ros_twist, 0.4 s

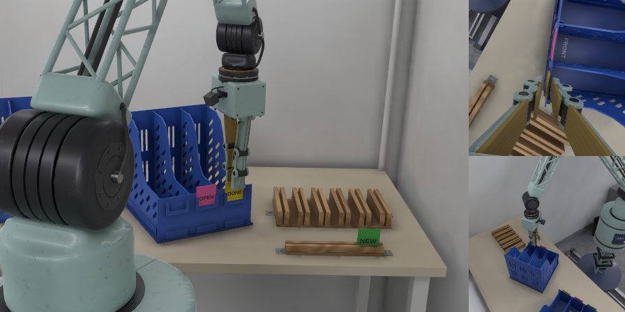R 220 -682 132, 0 0 -100, 88 -48 0, 16. Base. Camera -585 537 693, 52 -79 -33, -83 -56 3

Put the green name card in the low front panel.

twist: {linear: {x: -0.002, y: -0.002, z: 0.060}, angular: {x: 0.00, y: 0.00, z: 0.00}}
gripper: {position: 0.016}
cmd_vel: {linear: {x: 0.000, y: 0.000}, angular: {z: 0.000}}
